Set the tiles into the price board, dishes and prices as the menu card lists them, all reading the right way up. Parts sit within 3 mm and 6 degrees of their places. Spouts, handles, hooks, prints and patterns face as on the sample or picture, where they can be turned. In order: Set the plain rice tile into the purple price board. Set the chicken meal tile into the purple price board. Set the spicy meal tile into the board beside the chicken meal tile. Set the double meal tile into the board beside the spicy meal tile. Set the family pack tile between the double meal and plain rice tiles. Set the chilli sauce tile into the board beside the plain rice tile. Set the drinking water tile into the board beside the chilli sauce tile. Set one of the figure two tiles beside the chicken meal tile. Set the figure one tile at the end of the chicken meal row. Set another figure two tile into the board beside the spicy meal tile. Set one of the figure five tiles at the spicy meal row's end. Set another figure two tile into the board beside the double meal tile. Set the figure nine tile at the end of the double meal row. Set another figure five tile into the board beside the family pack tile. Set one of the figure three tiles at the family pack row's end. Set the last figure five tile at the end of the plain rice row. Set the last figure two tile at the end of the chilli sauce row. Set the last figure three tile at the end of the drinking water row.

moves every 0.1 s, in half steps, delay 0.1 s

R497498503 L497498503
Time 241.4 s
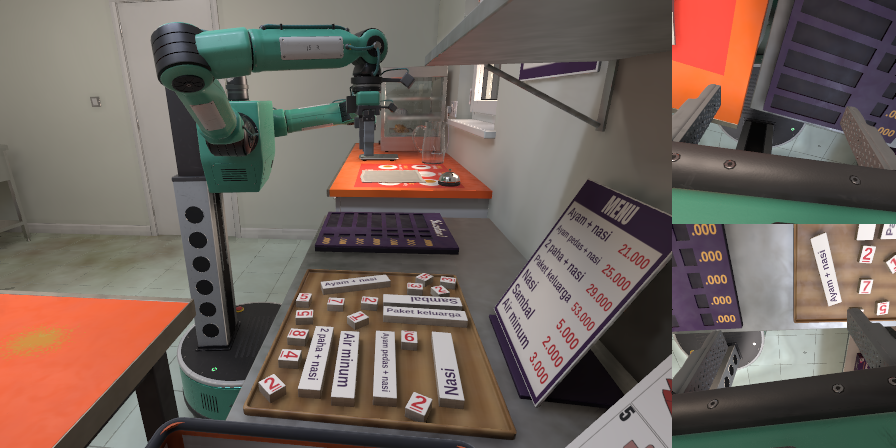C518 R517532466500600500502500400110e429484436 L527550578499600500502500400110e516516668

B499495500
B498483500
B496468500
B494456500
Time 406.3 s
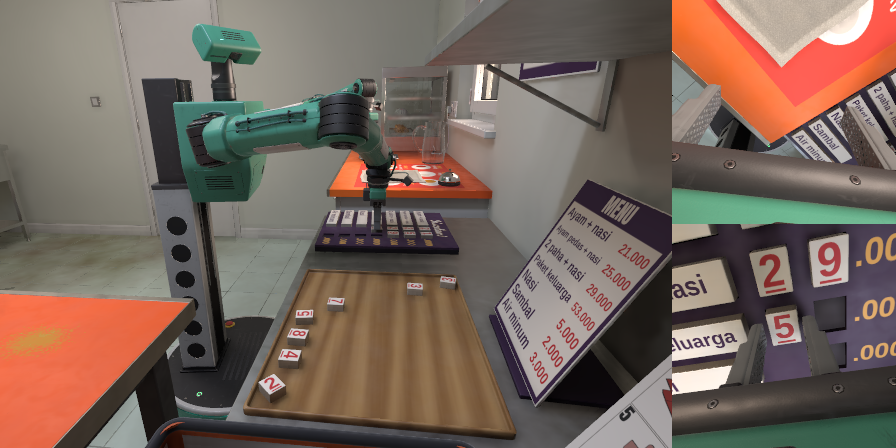C518 R531598527500600501489500401034e502512443 L527550620499600500558500418110e478513696

R512472464500514500512
R523482434500532500500
R531492410500548500500
R538496392500564500500e454504439
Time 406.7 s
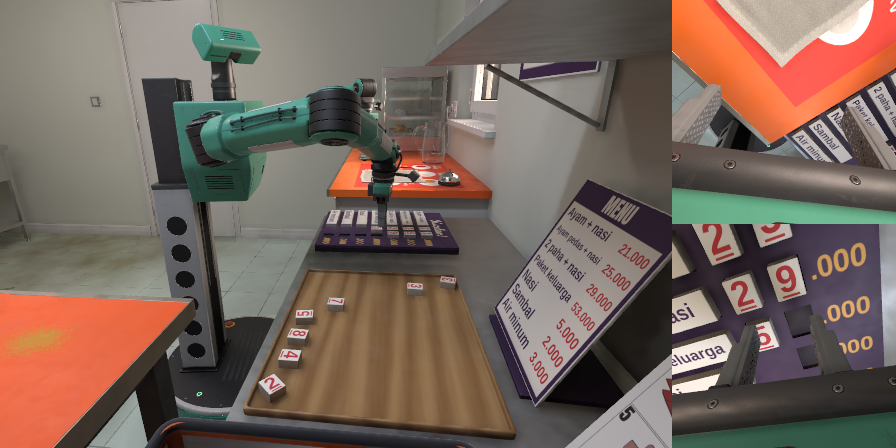C518 R536594514500600501467501405046e496511434 L528550620499600500558500418110e478513696

R543498382500574500500e452502444
R544498381499576499500e452506446
R543498380499576499500e456510454
R544498378500576500500e461510462
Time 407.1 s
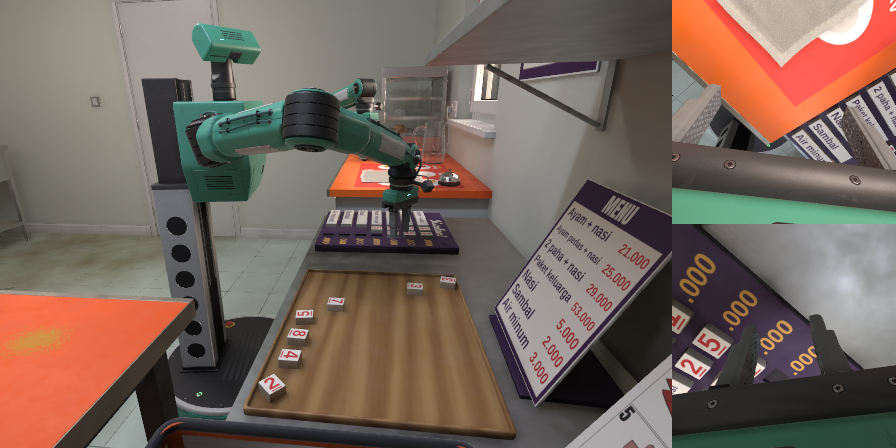C518 R546594488500600501422501438046e485512422 L527550620499600500558500418110e478513696

R544498381500576500500e467504471
R544500381497578500500
R544500381497578500500
R541504387499574499500
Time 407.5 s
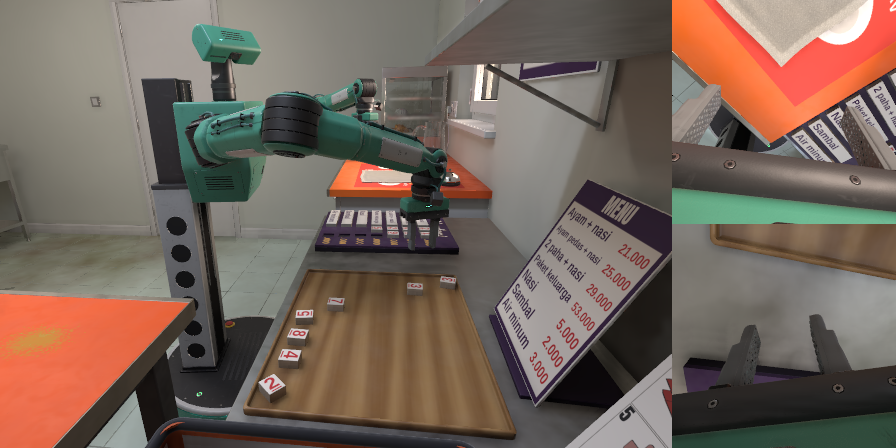C518 R556594462500600501400500492046e478514416 L527550620499600500558500418110e478513696

R537506396499568499500e495510494
R529506417499554499500e504506502
R521506444499536499500e507504504
R511504471500520500500
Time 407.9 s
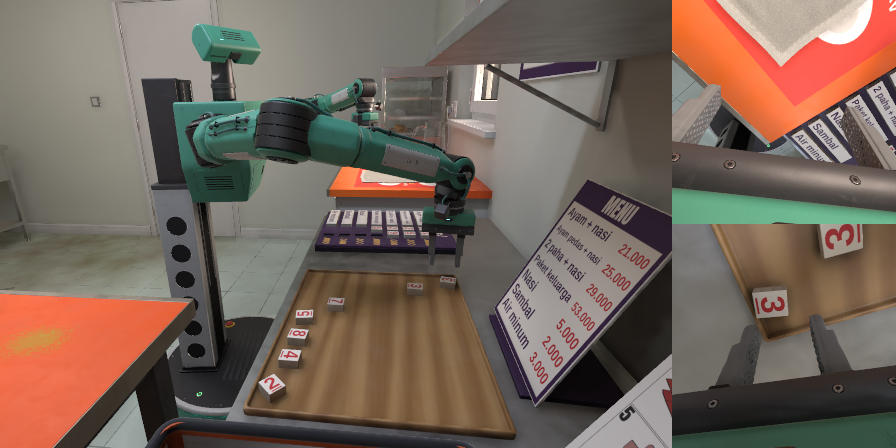C518 R563596444500600501405500532046e477516415 L528550620499600500558500418110e478513696

R503502489
R500500497499500499500
hold
hold
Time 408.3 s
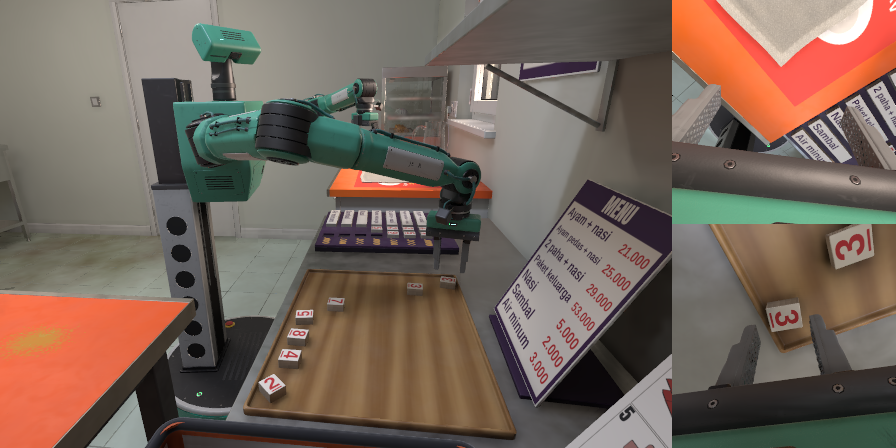C518 R564596442501600501406500535046e477516415 L527550620499600500558500418110e478513696

hold
hold
R497496503
hold
R497496503
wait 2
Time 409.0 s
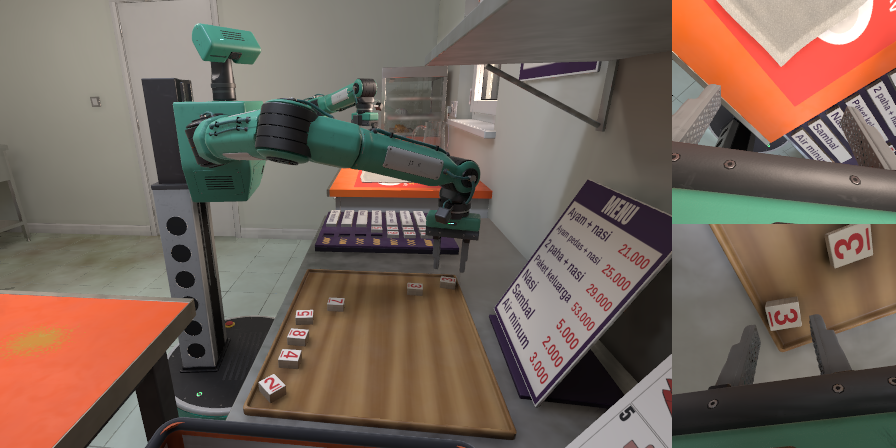C518 R564596442501600500406500535046e477516415 L527550620499600500558500418110e478513696

R499498501
R499506501
R499518501
R499526501
R497528503
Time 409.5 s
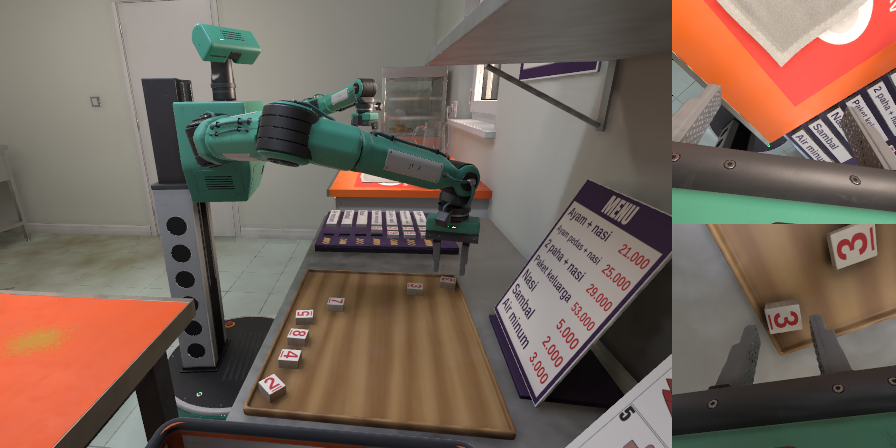C518 R564600442500600501406500535046e478518415 L527550620499600500558500418110e478513696

R497524503
R499516501
R499510501
R499504501
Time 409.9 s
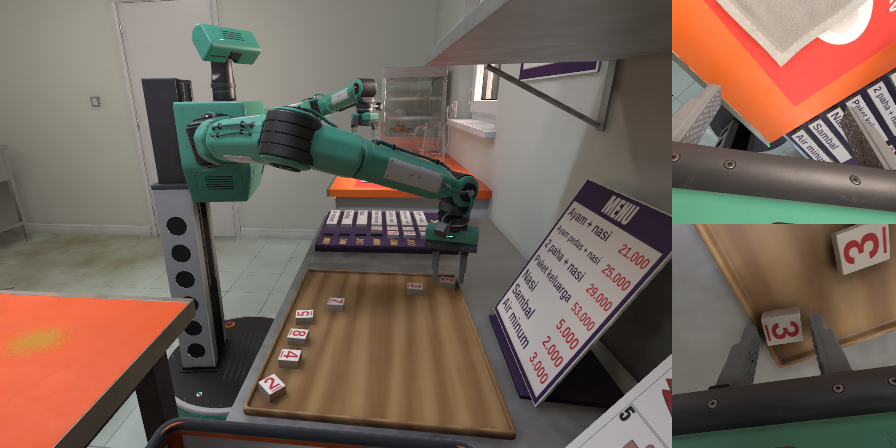C518 R564604443500600501406500535046e479520416 L527550620499600500558500418110e478513696

R499502501
hold
R497498500500500500460
R497496500500500500460
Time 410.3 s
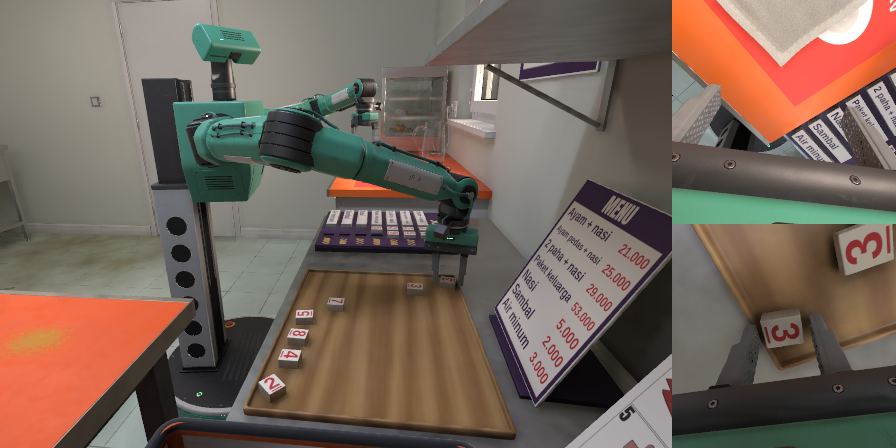C518 R564605443500600501406500535038e479520416 L528550620499600500558500418110e478513696

R499496501500500500462
hold
hold
hold
R497498500
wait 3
R499488501
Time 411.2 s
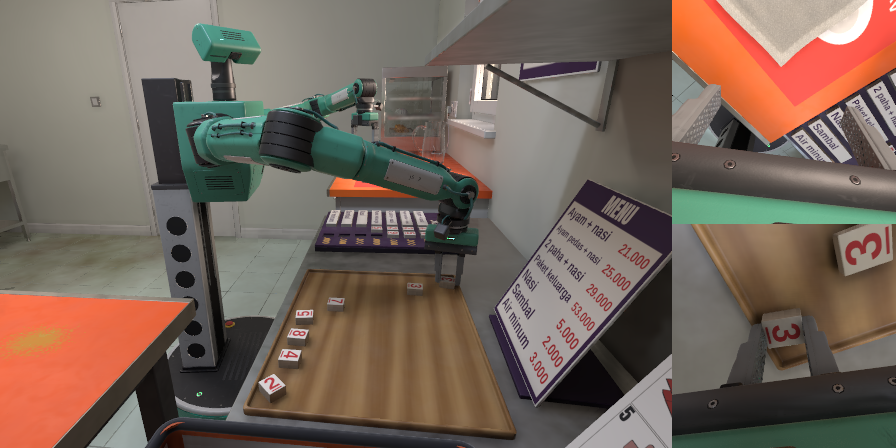C518 R564605443500600501406500535033e479520416 L527550620499600500558500418110e478513696

R499478501
R499464501
R497456503e499482501
R494456508500496500500e499482501
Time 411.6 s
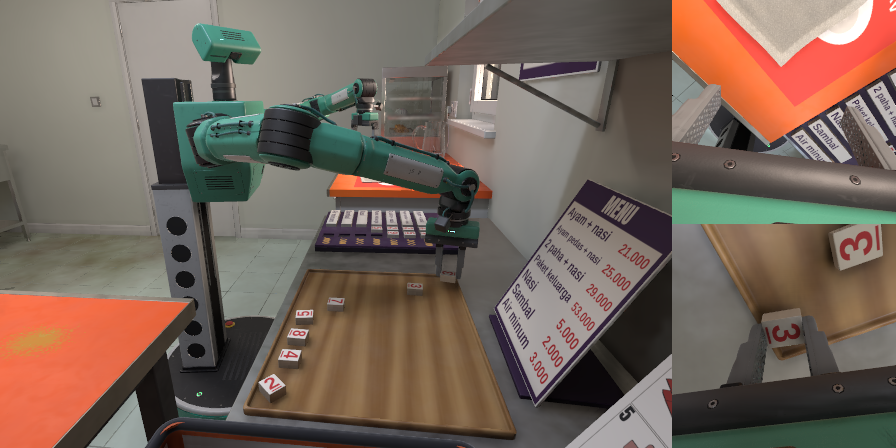C518 R564598443501600501406500535033e478517415 L527550620499600500558501418110e478513696

R491460517500486500500e499484501
R484474529500470500500e501492501
R480486540500454500500e503494503
R476494547500440500500e503496503
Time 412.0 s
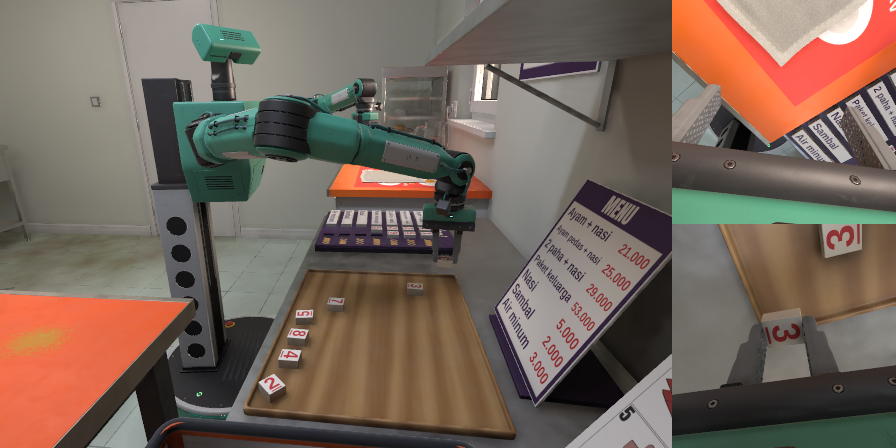C518 R561593449501600501401501514033e477515415 L527550620499600500558500418110e478513696

R473496553500430500500e508498506
R473498556500426500500
R473498556501426501500
R473498553501428501500
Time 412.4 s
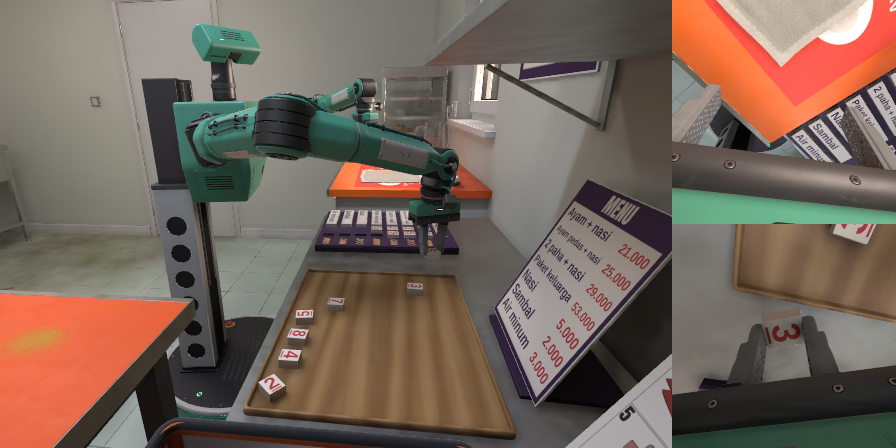C518 R556593460500600501408500461033e477514415 L527550620499600500558500418110e478513696

R473498553500428500500e512496510
R474498554500428500500
R473496556500426500500
R473498556500426500500
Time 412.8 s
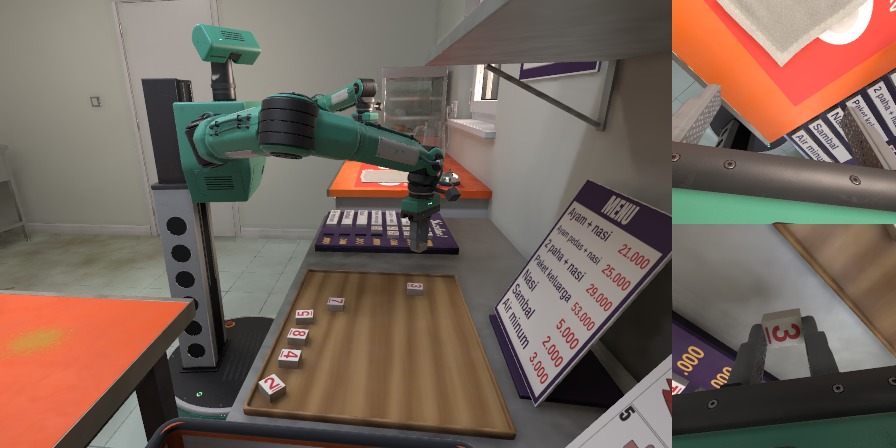C518 R550593472500600500442500418033e479514416 L527550620499600500558500418110e478513696

R474498554500428500500e517494515
R473498553500428500500
R473498556500426500500
R474498554500428500500
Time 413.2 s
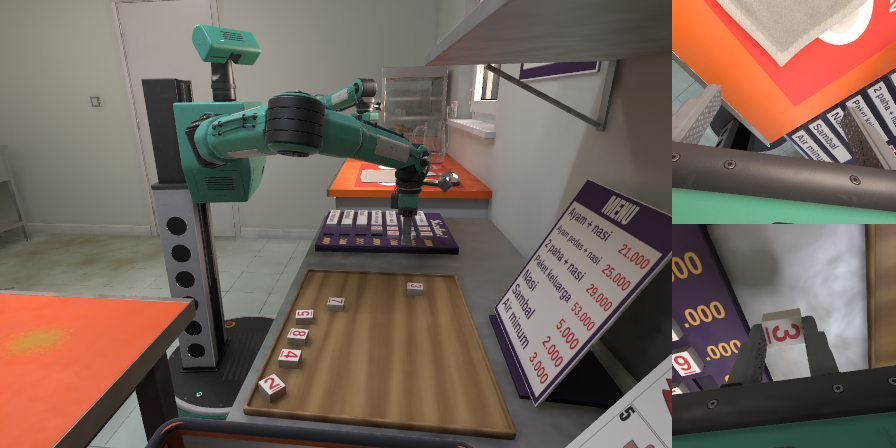C518 R545593484500600500494500400033e482514419 L527550620499600500558500418110e478513696

R473498553501428501500e523496522
R472498554501426501500
R474498554500426500500
R474500554500428500500
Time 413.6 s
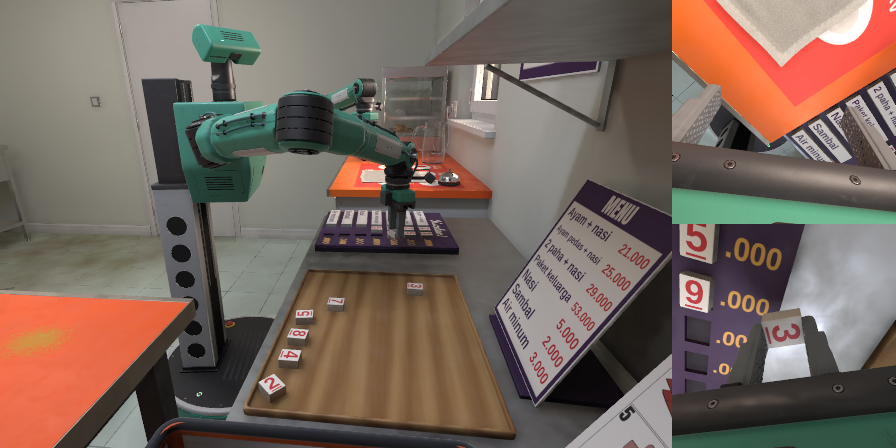C518 R539593495500600500547500412033e486513423 L527550620499600500558500418110e478513696

R474498554500428500500e525498523
R473500553500428500500e527496529
R473502553500428500500e526498528
R475508552501428499500e525506526
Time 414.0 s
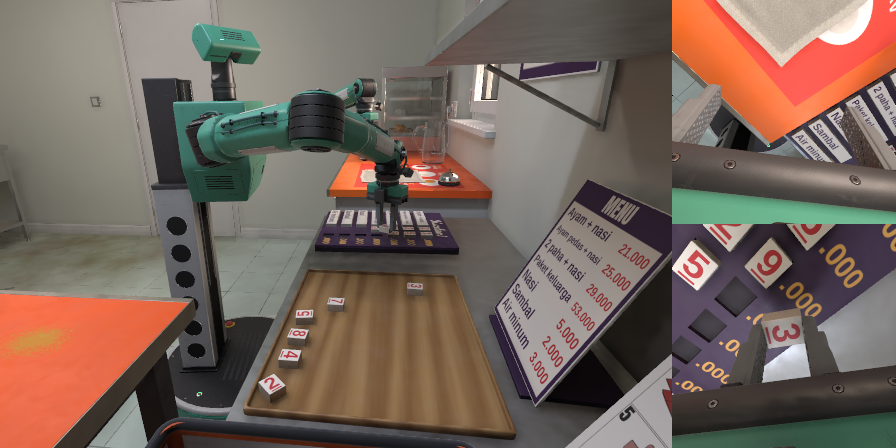C518 R534593507500600500586500450033e491513428 L527550620499600500558500418110e478513696

R476510547503434500500e525506529
R481510538501448501500
R485508525500466500500
R493506513500482500500
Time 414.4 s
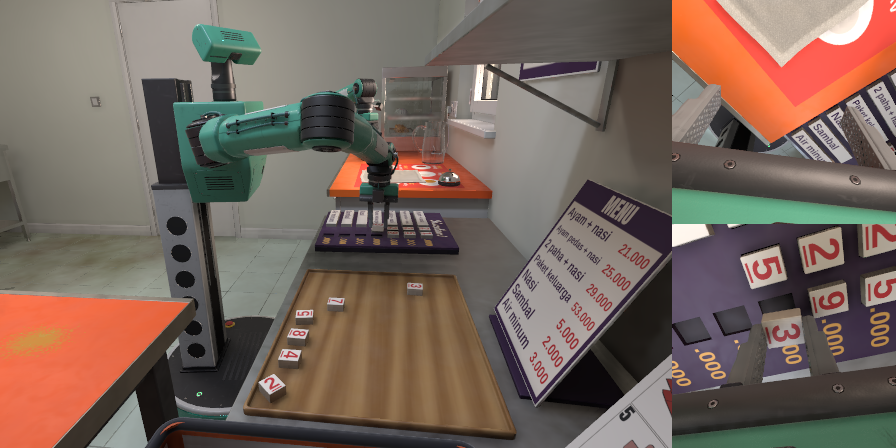C518 R530596516500600500599500487033e495514433 L528550620499600500558500418110e478513696

R496504504
R499502501
hold
hold
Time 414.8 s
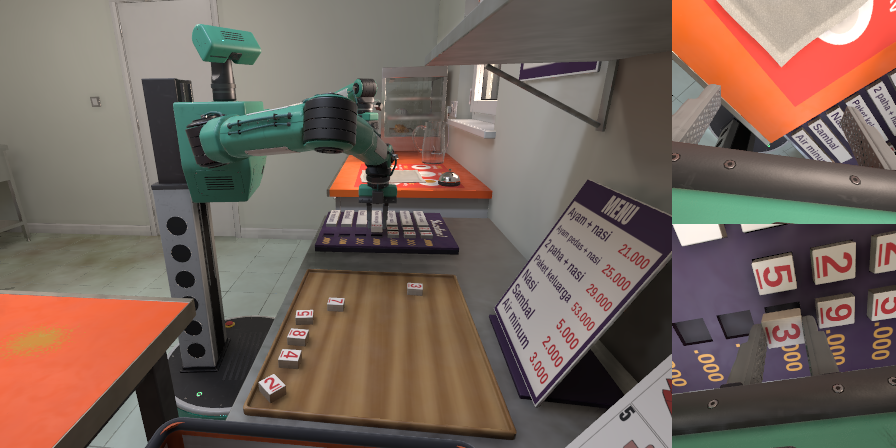C518 R530596516500600500599501489033e496514434 L527550620499600500558500418110e478513696

hold
hold
hold
R497498497
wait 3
R497510500
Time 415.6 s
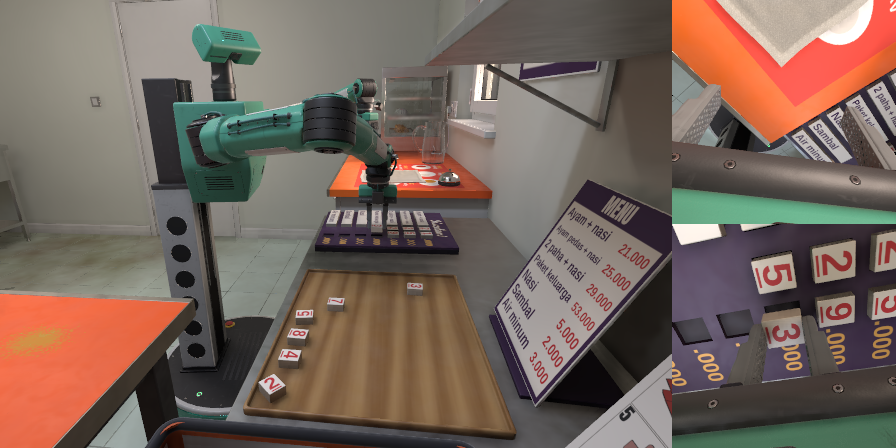C518 R530596516500600500599501489033e496514434 L527550620499600500558500418110e478513696

R497518500
R497520500500498500500
R499518499
R499514499
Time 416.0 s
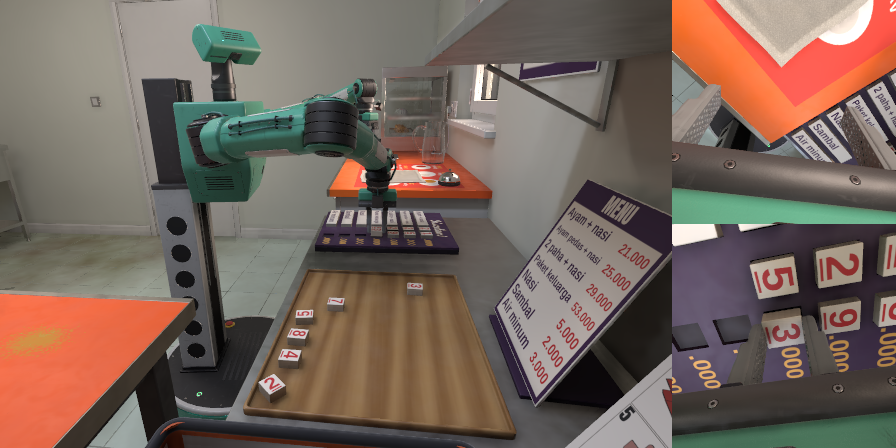C518 R530601516499600500600501490033e497516434 L528550620499600500558500418110e478513696

R499510499
hold
hold
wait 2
R497500500500500500510
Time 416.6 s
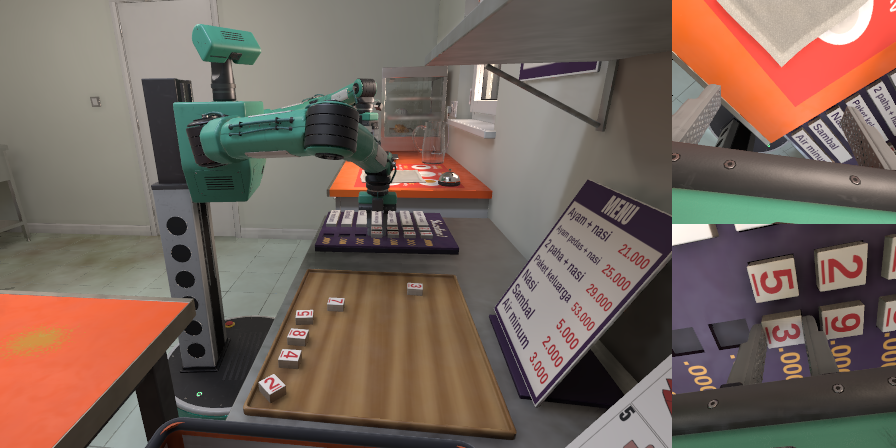C518 R530602516500600500600500490033e497517434 L527550620499600500558500418110e478513696

R497500500500500500507
hold
hold
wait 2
R500492500
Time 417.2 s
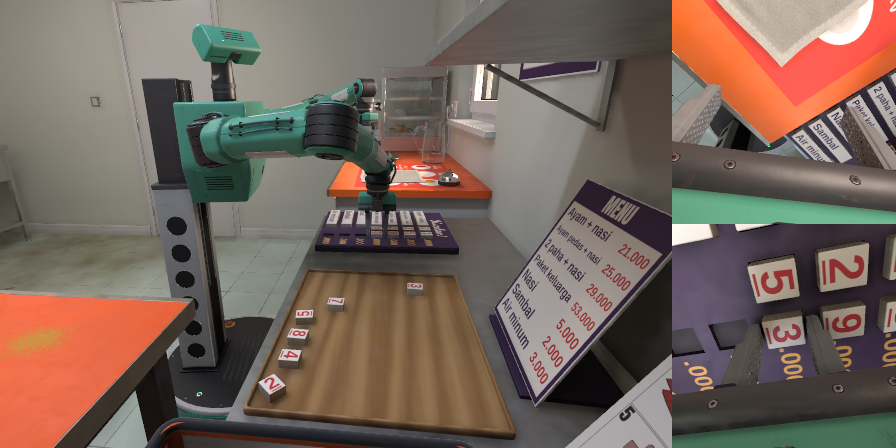C518 R530602516500600500600500490040e497517434 L527550620499600500558500418110e478513696

R500484500
R499476499
R496470496
R491468484499504499500
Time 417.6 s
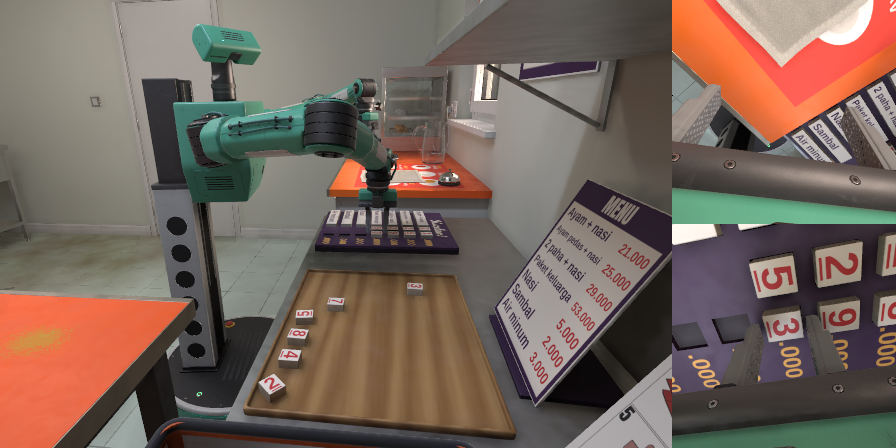C518 R530598516500600500600500490040e496515433 L528550620499600500558500418110e478513696

R483472464500510500500e474484472
R471482437500520500500e452490446
R460490414500528500500e433498432
R453496395500538500500
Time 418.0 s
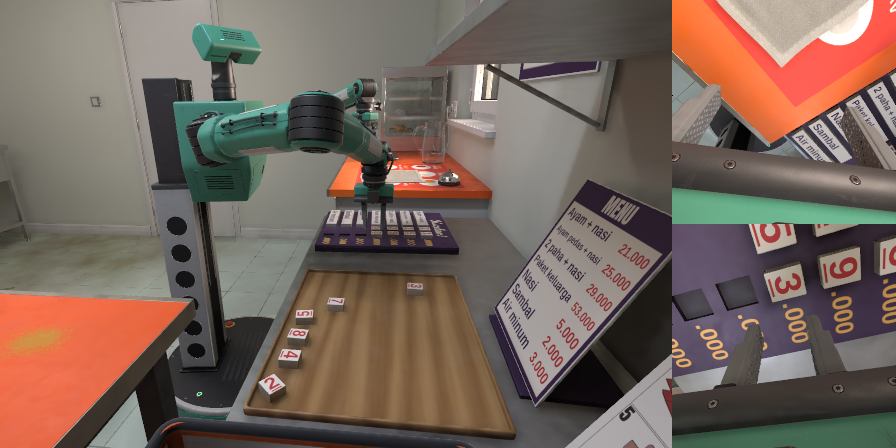C518 R524594503500600500597500477040e485513422 L528550620499600500558500418110e478513696

R451498387500544500500
R448498384500546500500
R447498383500546500500
R448498384500546500500e376526441
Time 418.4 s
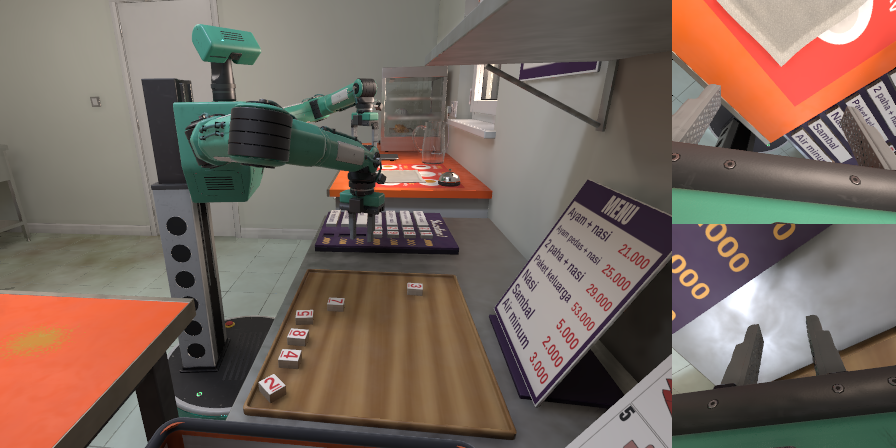C518 R513594478501600501584500445040e460519404 L527550620499600500558500418110e478513696

R448500384499548501500
R448500384499546501500
R448500384499546501500
R448496384497546500500e370546485
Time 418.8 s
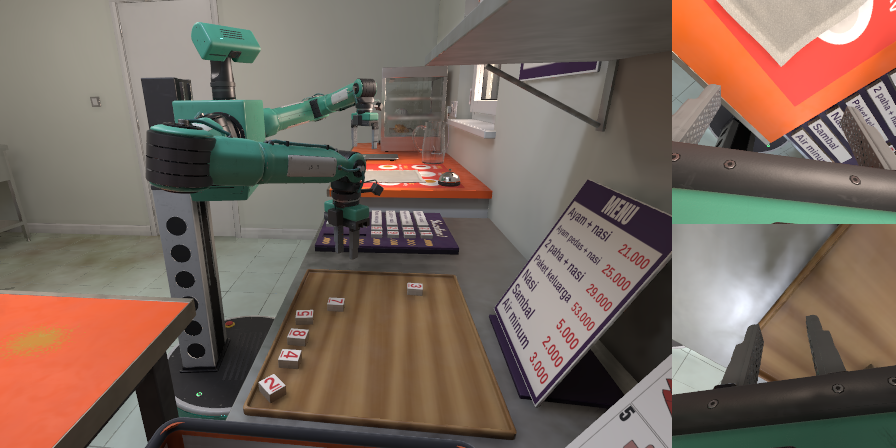C518 R504594456500600501563501423040e437524397 L527550620499600500558500418110e478513696

R448498384497546500500e376550497
R448500384500546500500
R449500385500546500500
R449504391499544501500
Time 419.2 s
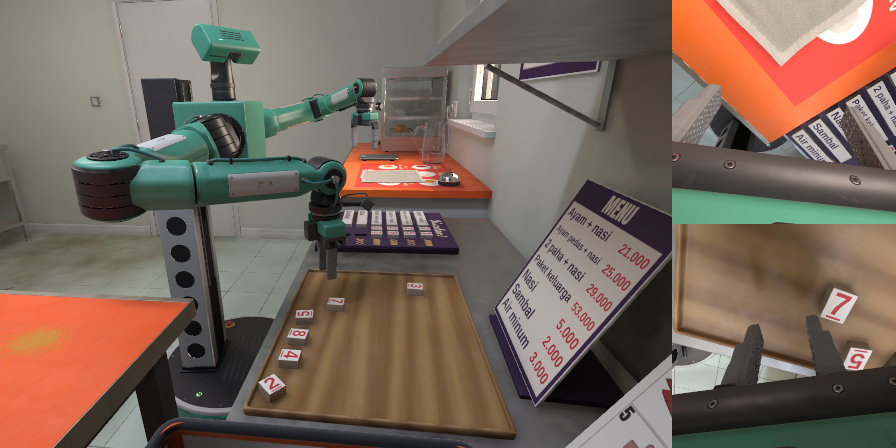C518 R491594428501600501528501404040e403537396 L527549620499600500558500418110e478513696

R455506400499542501500e430528516
R465506423497534500500e453524514
R476506446497522500500
R487504469499510501500
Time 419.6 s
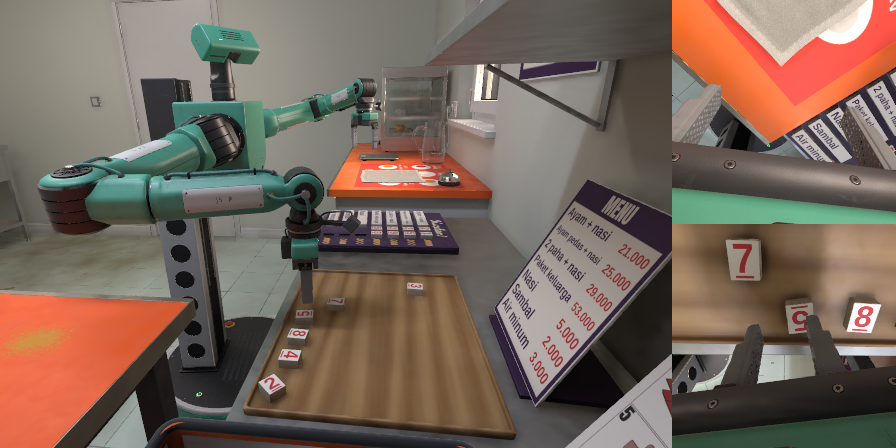C518 R484596410501600501503501400040e391541399 L527549620499600500558501418110e478513696

R495502489499504501500
R499500499
hold
hold
hold
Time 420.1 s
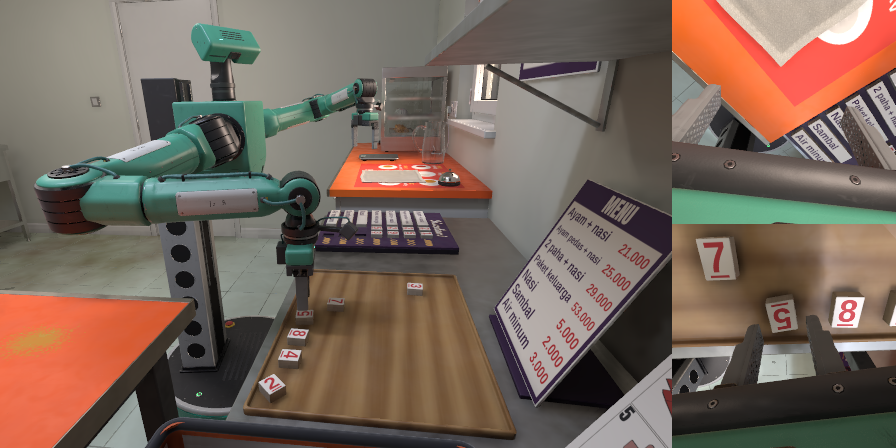C518 R483597408500600500502500400040e390541399 L527550620499600500558501418110e478513696

hold
R498496504
hold
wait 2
R499510501
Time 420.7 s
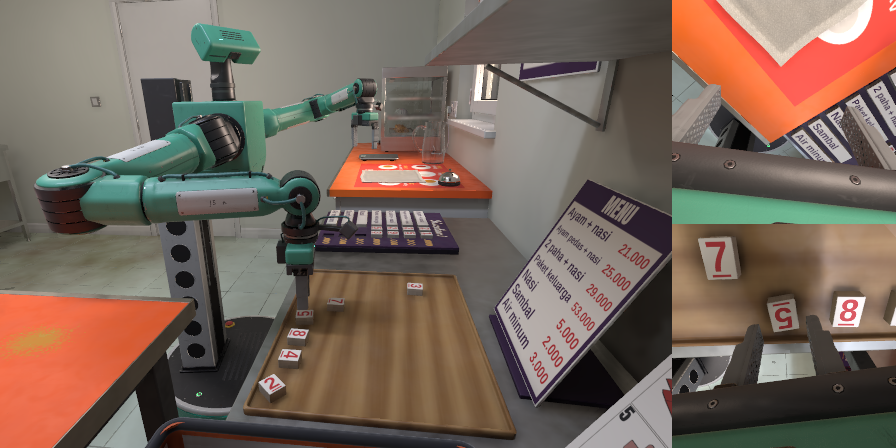C518 R483597408500600500502500400040e390541399 L527550620499600500558501418110e478513696

R499522501
R497528503
R497526503501500499500
R499522501
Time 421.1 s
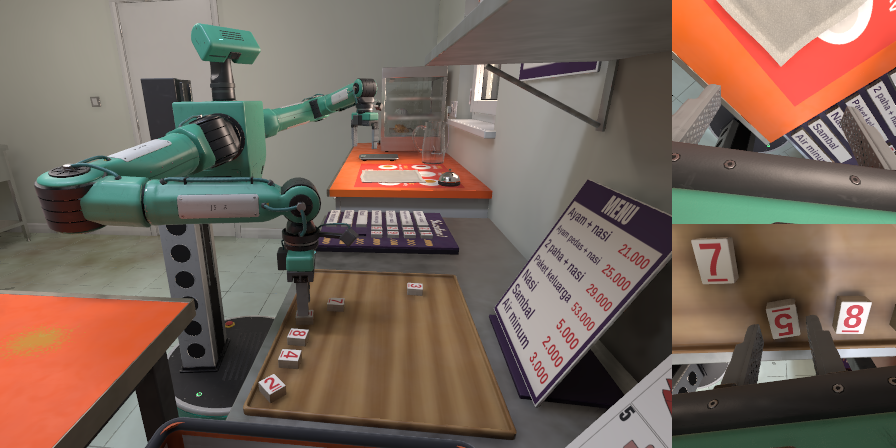C518 R483602409500600500502500400040e390540399 L528550620499600500558501418110e478513696

R499514501
R499506501
R499504501
Re503506500
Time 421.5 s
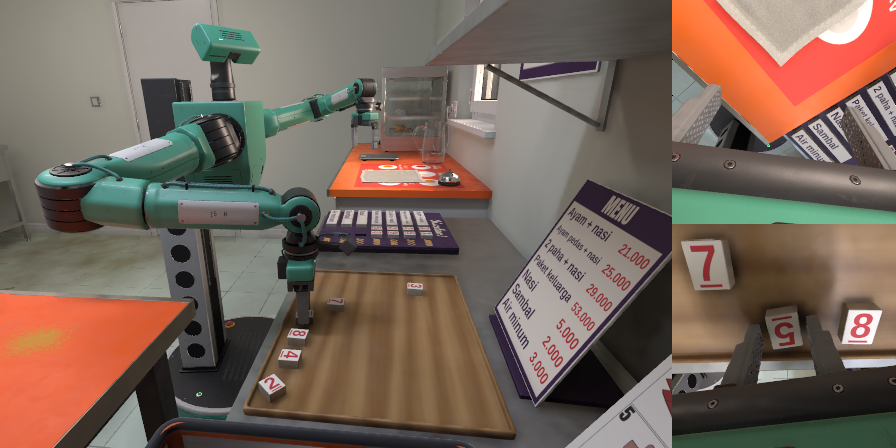C518 R483605409500600501502501400040e390540399 L527550620499600500558501418110e478513696

hold
hold
R499496501500500500460
hold
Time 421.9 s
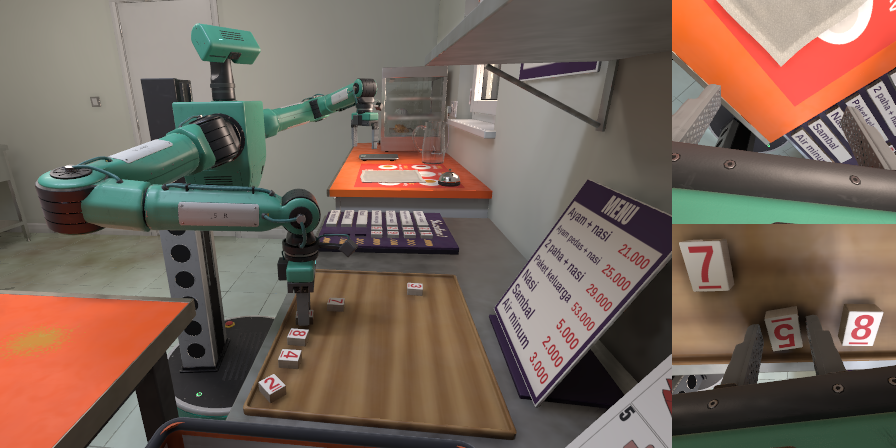C518 R483605409500600501502501400040e390541399 L527550620499600500558501418110e478513696

hold
hold
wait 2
R499488501
R499478501
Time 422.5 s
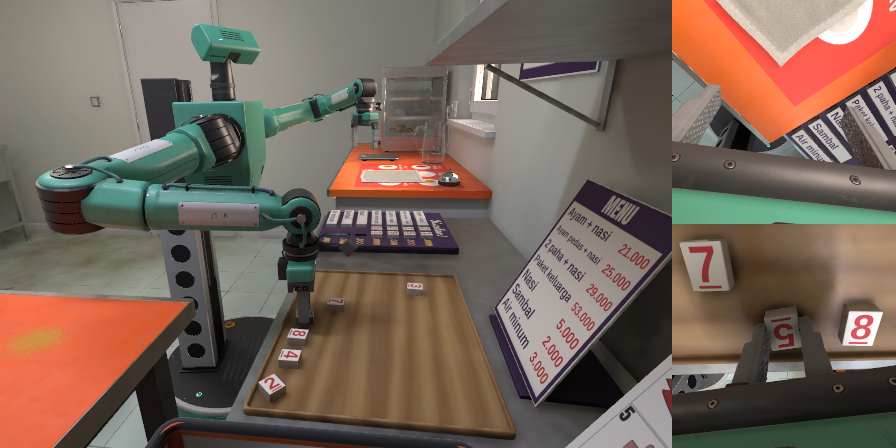C518 R483605409500600501502501400027e390541399 L527550620499600500558501418110e478513696

R497466503
R497456506
R502456517500494500500
R509460530500486500500e517500495
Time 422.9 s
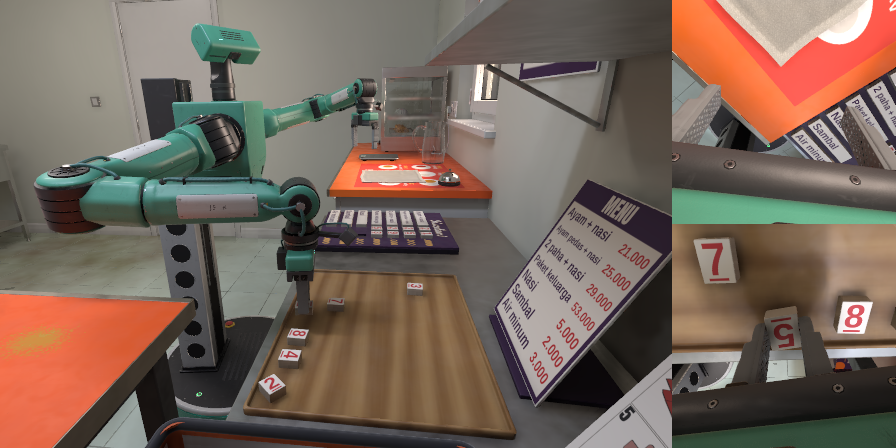C518 R483597409501600501502501400027e390541399 L527550620499600500558501418110e478513696

R516472551500468500500e531498492
R521486571500450500500
R526494586500436500500
R527498593500426500500
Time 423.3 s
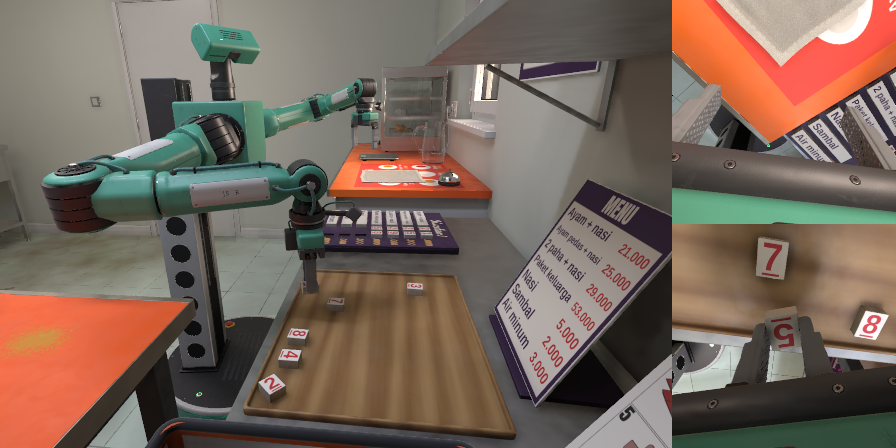C518 R487593421500600500531500405027e399538397 L527549620499600500558501418110e478513696

R527498596500422500500
R528498597500422500500
R528498597501424499500
R528498597501424499500
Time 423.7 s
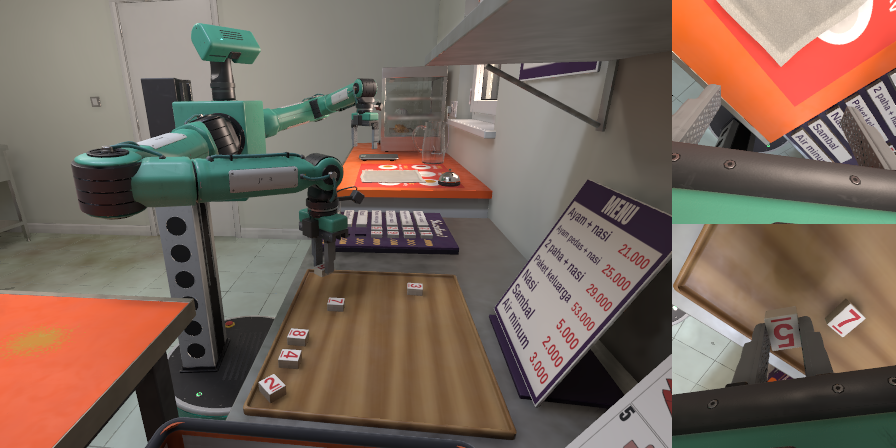C518 R494593442500600500578500438027e416531395 L527550620499600500558501418110e478513696

R528498597501422499500
R527498596500422500500
R529498594500422500500e615462523
R530496596501424499500
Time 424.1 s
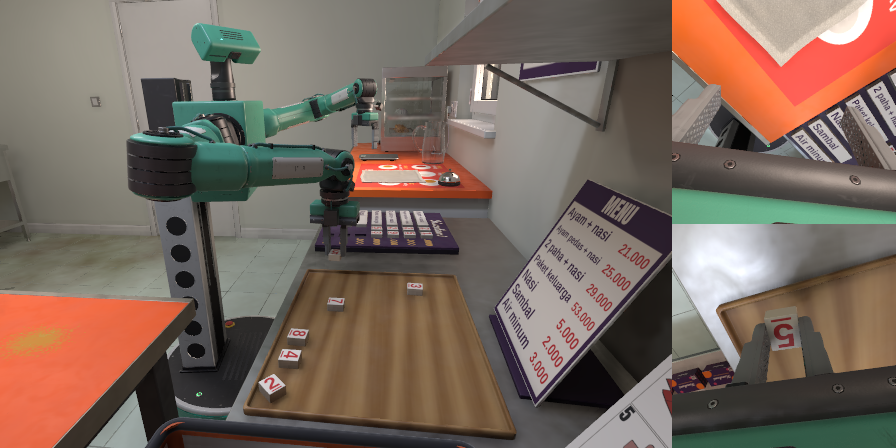C518 R500593463500600500600500492027e440524397 L527550620499600500558501418110e478513696

R530494596501424499500
R527498598501422501500
R528500597501422501500e613470553
R530498596501422499500e606472560
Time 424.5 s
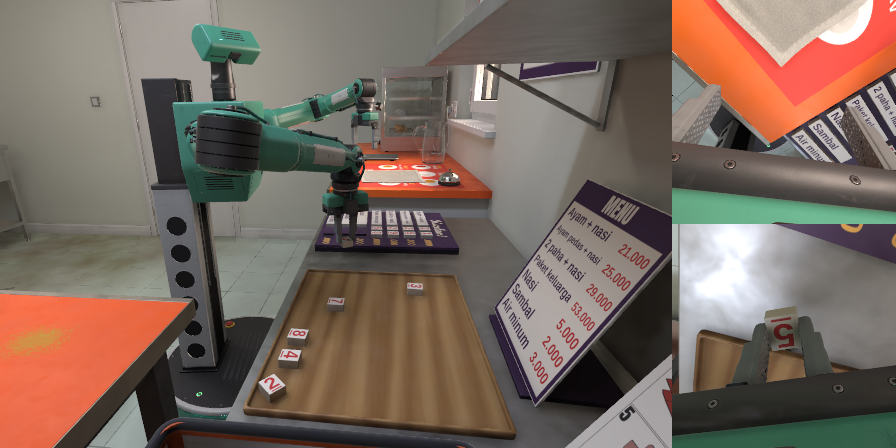C518 R507593484499600500588501548027e464517407 L527550620499600500558501418110e478513696

R527500596501422499500e601480569
R527504596501424499500e594490571
R527506590501426499500e586492573
R525508581501430499500
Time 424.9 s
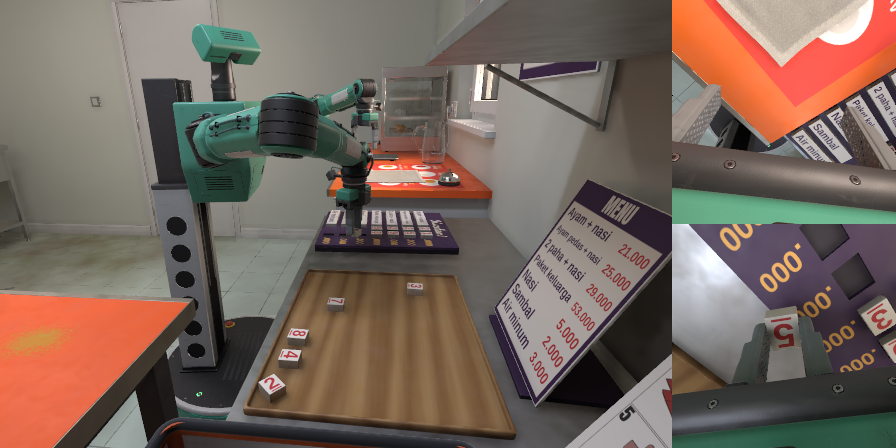C518 R513594504500600500546500589027e485513422 L528550620499600500558501418110e478513696

R518510566501446499500
R513510546500462500500
R506508524500480500500
R501504510
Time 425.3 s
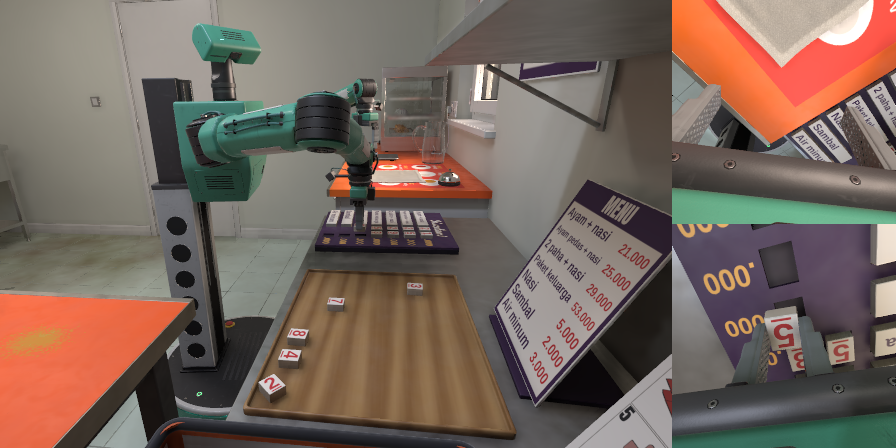C518 R517596516500600500513500599027e493514431 L528550620499600500558500418110e478513696

hold
hold
hold
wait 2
R499500496
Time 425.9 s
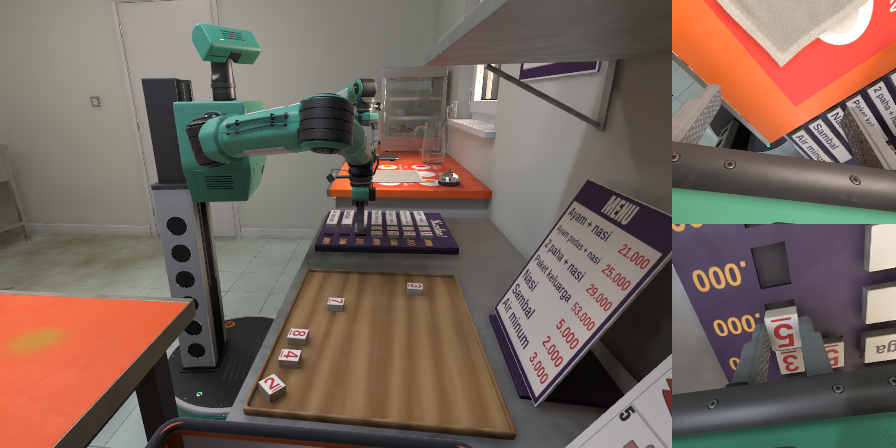C518 R517596518500600500510500599027e495514432 L527550620499600500558500418110e478513696

hold
hold
hold
R497508500
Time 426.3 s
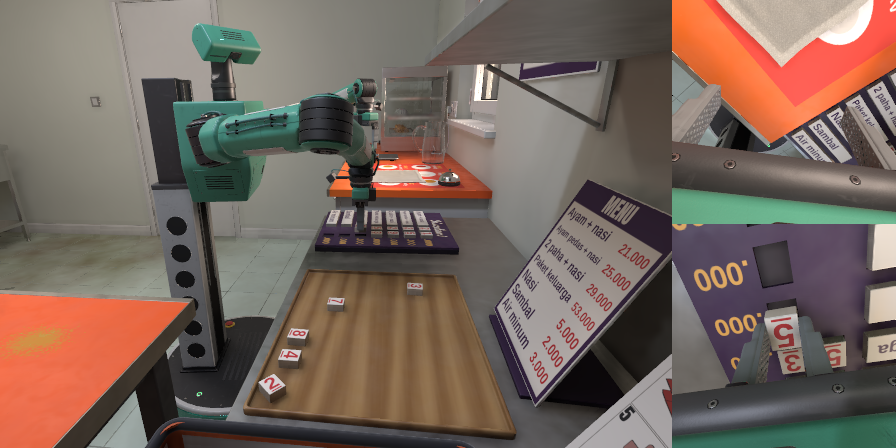C518 R517597517500600500511500599027e494514431 L527550620499600500558500418110e478513696

R496516501
R497520500
R497518500
R500514500
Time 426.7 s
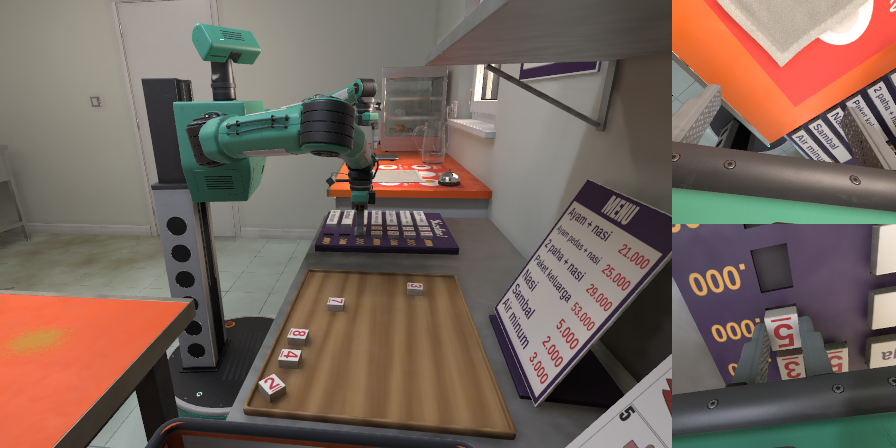C518 R517600517500600500511500599027e495516432 L528550620499600500558500418110e478513696

R500510500
hold
hold
R496500498500500500510
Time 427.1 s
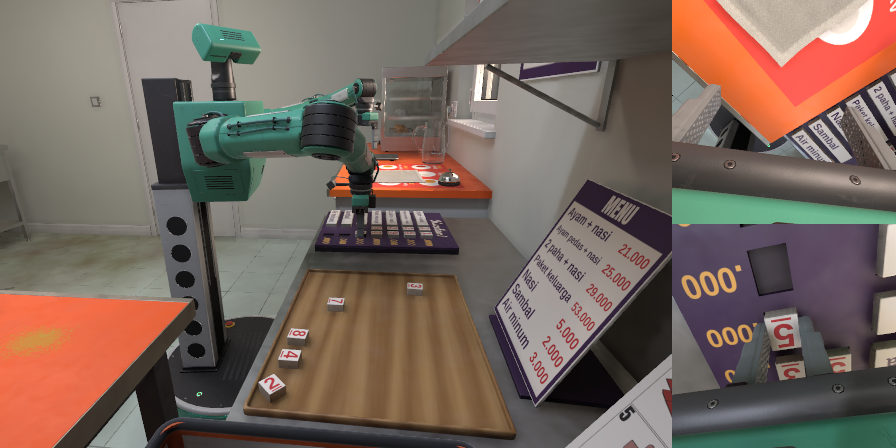C518 R517602518500600500511500599027e495517432 L527550620499600500558500418110e478513696

R496500498500500500507
hold
hold
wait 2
R500492500
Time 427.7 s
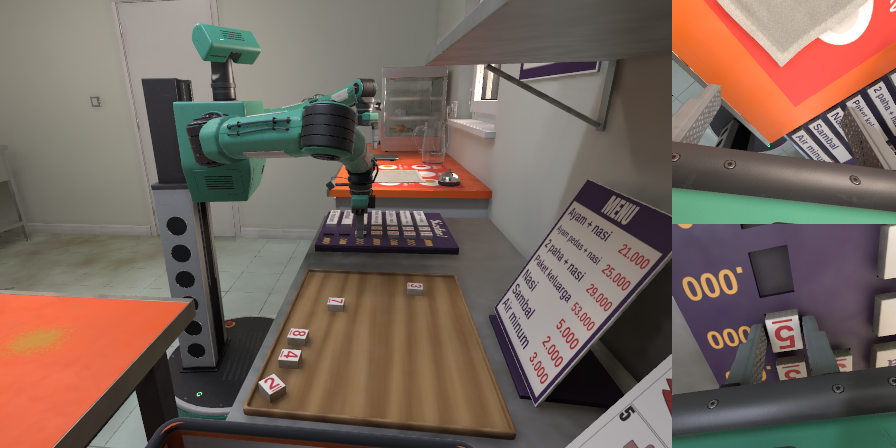C518 R517602517500600500510500599034e495517432 L527550620499600500558500418110e478513696

R500484500
R499476499e497484500
R496470496e493478496
R493468481
